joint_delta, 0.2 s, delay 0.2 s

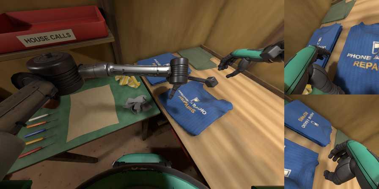R joints 82 95 -72 113 88 -49 6, 488 -392 1003, 10 2 -99, 96 25 10, 34, tips 15 23 124, 21 71 125, 4 71 125, -13 72 122, -28 74 109. L joints 88 7 -90 100 41 -79 76, 452 -158 929, 7 -2 -100, -94 35 -7, 96, tips 15 12 123, 21 -106 124, 4 -106 125, -12 -107 121, -28 -103 103. Torso joints 248. Base. Head 0 46. Camera 132 0 1292, 61 0 -80, 0 -100 0

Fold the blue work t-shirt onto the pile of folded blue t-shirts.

R500501500500501501499499t500501500i500500500m500499500r500499500l500500500 L508474490496502503506500t500500500i500500499m500500500r500499500l500498500 B506500521 E500499
